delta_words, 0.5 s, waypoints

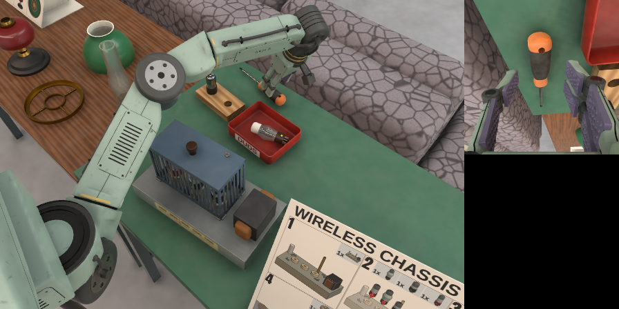R 114 760 800, -20 94 28, -80 0 -59, 58. Base. Camera 833, -1 81 59, 100 2 0

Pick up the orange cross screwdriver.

R left 9 down 49 away 15 ccw 1 B500500500
